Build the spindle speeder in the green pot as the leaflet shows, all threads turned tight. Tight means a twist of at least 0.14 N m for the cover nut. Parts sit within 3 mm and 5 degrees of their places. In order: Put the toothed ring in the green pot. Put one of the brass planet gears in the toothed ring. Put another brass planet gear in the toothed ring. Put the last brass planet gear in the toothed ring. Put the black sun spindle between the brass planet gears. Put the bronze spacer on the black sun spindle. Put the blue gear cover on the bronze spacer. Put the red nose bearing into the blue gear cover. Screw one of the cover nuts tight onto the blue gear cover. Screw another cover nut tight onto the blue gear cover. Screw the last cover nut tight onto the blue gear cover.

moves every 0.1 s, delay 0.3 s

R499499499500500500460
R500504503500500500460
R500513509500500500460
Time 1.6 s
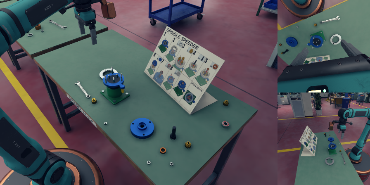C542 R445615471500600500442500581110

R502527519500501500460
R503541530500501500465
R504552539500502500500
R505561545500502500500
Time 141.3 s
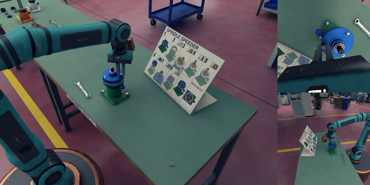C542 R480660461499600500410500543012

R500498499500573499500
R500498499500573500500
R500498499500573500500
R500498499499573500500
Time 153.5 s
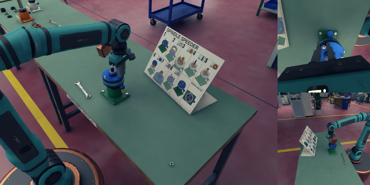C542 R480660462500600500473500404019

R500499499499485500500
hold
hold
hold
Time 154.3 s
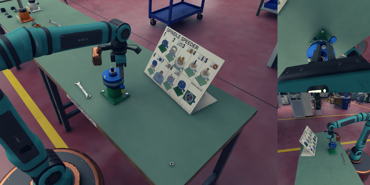C542 R480660461500600500514500401018

R499499499500507500500
R499499499500528500500
R499499499500550500500
R499499499500565500500
R499499499500571500500
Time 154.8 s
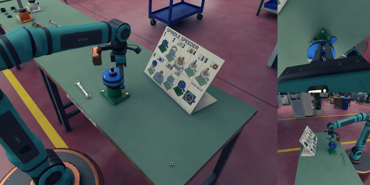C542 R480660462500600500510500401012

R499499500500572499500
R499499500500573499500
R499499500500573499500
R499499500501574499500
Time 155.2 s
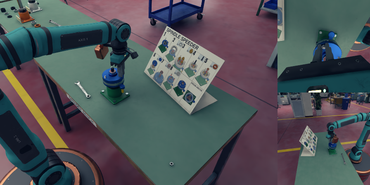C542 R480660461499600500443499418012

R499499500501574499500
R500499500500574499500
R500499500500573499500
R500499500500573499500
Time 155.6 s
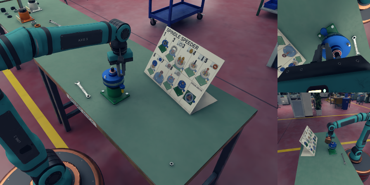C542 R480660461500600500400500497012

R500499500500573499500
R500499500500573499500
R500499500500573499500
R500499500500574499500
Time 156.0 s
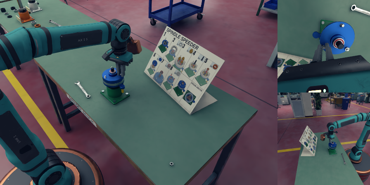C542 R480660461499600500423500564012

R500499500500574499500
R501499499500574499500
R501499499499573500500
R501499499499573500500
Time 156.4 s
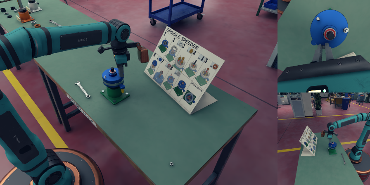C542 R480660462500600500506500600012

R500499499499573500500
R500499499499573499500
R500499499500574500500
R500499499500574500500
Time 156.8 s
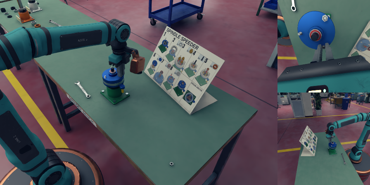C542 R480660462500600500578500563012

R500499499500570500500
R500499498500550500500
R500499498500528500500
hold
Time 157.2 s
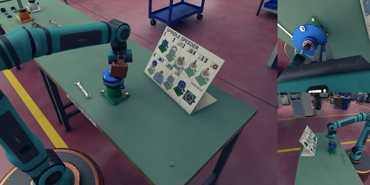C542 R480660462500600500600500495012

hold
hold
hold
R499499499500500500500
